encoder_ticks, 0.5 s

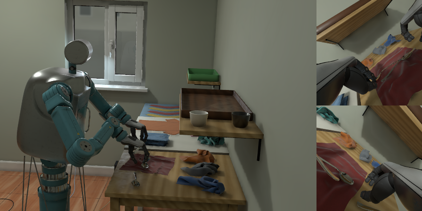R joints 48 41 -65 133 3 -93 77, 469 -150 60, 20 1 -98, 97 -10 20, 26, tips 15 26 124, 22 67 125, 4 67 125. L joints 38 38 -58 136 0 -78 62, 455 87 78, 28 -17 -95, -93 18 -31, 0, tips 17 -34 125, 25 -45 124, 4 -50 125. Torso joints 223. Base. Camera 613 -1930 710, -4 98 -21, 100 4 4
2590,2517,1307,3559,2084,987,2920,26,15,26,124,22,67,125,4,67,125,2486,2485,1384,3596,2052,1166,2759,0,17,-34,125,25,-45,124,4,-50,125,223,0,0,2048

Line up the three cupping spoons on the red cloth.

2570,2741,1369,3597,2236,1183,2866,26,15,26,124,21,67,126,4,67,125,2489,2422,1358,3544,2014,1161,2756,0,20,-54,118,19,-35,119,4,-43,121,223,0,0,2048
